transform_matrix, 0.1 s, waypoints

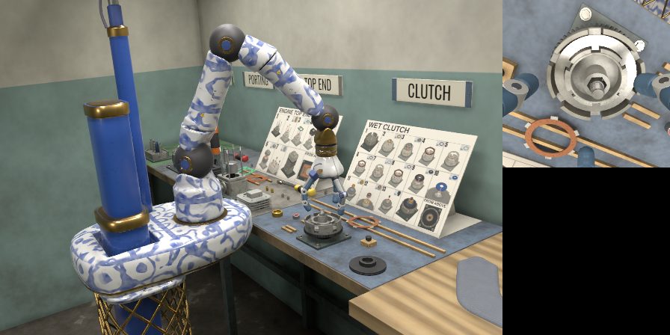R 361 -216 98, 0 0 -100, 3 100 0, 95, tips 0 -55 146, 48 28 146, -48 28 147. Base. Camera -453 -1221 580, 48 84 -27, 86 -51 -8
matrix: -0.999 0.032 -0.004 0.361 0.032 0.999 0.002 -0.216 0.004 0.002 -1.000 0.098; gripper: 0.095; thumb: 0.000 -0.055 0.146; index: 0.048 0.028 0.146; middle: -0.048 0.028 0.147
base: 0.000 0.000 0.000

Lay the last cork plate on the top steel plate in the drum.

matrix: -0.989 0.146 -0.003 0.426 0.146 0.989 0.000 -0.217 0.003 0.000 -1.000 0.091; gripper: 0.092; thumb: 0.000 -0.054 0.146; index: 0.047 0.027 0.146; middle: -0.048 0.027 0.146
